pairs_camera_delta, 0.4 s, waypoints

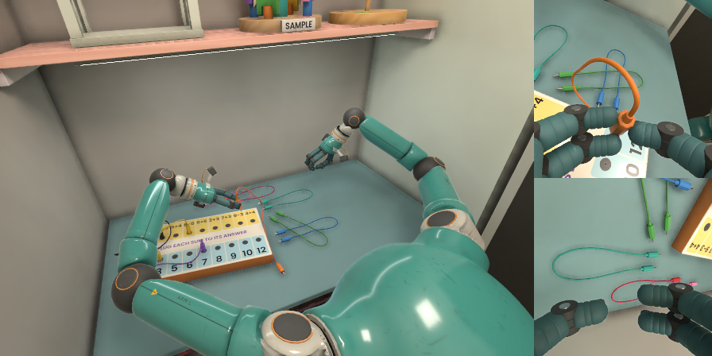R 175 -36 1060, -50 70 51, -72 0 -69, 22, tips 0 -20 129, 12 19 131, -12 19 131. L -88 82 873, 84 32 43, 40 17 -90, 6, tips 0 13 130, 12 -12 131, -12 -8 130. Base. Camera 716, -4 -84 -54

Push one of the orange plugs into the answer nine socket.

R: position x=+0 y=+0 z=+0 grip=-1 thumb thumb_x=+0 thumb_y=+1 thumb_z=-1 index index_x=+0 index_y=+0 index_z=+0 middle middle_x=+0 middle_y=+0 middle_z=+0 | L: position x=-19 y=+14 z=-15 rotation rx=-0.3 ry=-1.9 rz=+3.0 grip=-6 thumb thumb_x=+0 thumb_y=-2 thumb_z=-1 index index_x=+0 index_y=+4 index_z=-2 middle middle_x=+0 middle_y=+0 middle_z=+1
